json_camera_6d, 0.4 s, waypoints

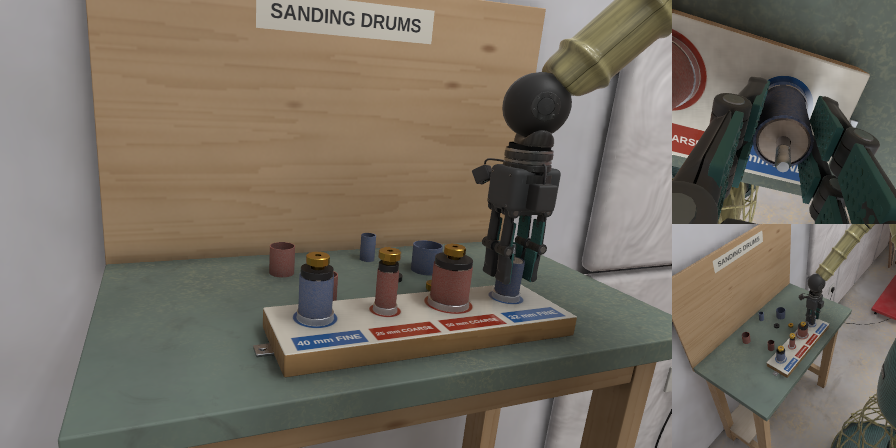R 258 61 725, -6 96 27, 94 -4 33, 33. Camera 1180, 5 -96 -27
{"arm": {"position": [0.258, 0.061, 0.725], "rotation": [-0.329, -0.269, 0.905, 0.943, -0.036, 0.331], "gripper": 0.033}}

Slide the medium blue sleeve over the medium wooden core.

{"arm": {"position": [0.259, 0.062, 0.725], "rotation": [-0.331, -0.266, 0.906, 0.942, -0.037, 0.333], "gripper": 0.047}}
